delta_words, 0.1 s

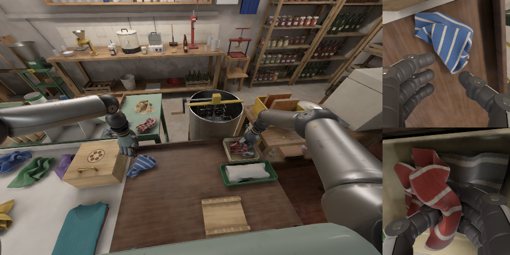R 365 741 522, -22 97 -3, 97 23 12, 1, tips 0 -7 143, 23 6 144, 0 12 147, -23 5 144. L -317 601 393, 0 100 -1, 24 1 97, 30, tips 0 25 145, 23 -23 147, 0 -23 147, -23 -23 147. Base. Camera 785, 0 73 69, 100 0 0

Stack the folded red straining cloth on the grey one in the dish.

R right 5 down 3 away 1 tipaway 1 tipright 1 close 1t500504499i500501500m500493497r500501500 L right 0 tipaway 0 close 1t500500500i500500500m500499500r500500500 B500500500
